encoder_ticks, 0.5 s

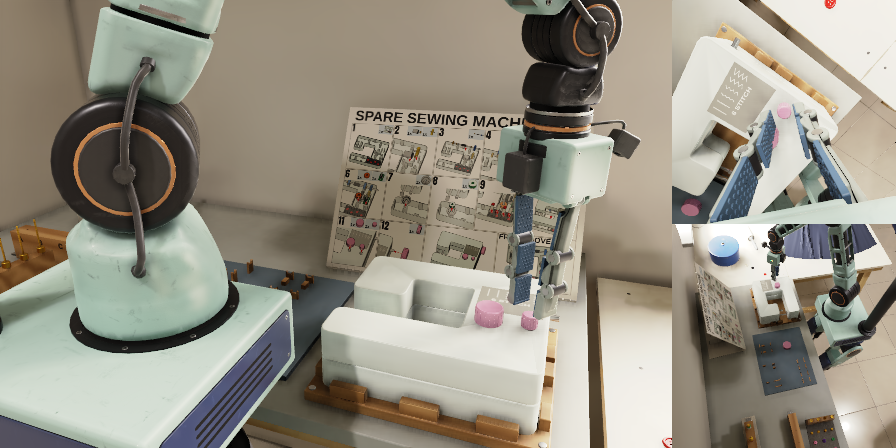R joints 56 19 3 120 -1 41 -12, 270 -321 141, -1 1 -100, -64 -77 0, 26. Torso joints 360. Base. Camera -327 -325 449, 86 35 -37, 37 -93 -2
2686,2264,2084,3417,2032,2518,1910,26,360,0,0,2048

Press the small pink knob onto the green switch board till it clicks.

2689,2268,2085,3413,2036,2522,1905,0,360,0,0,2048
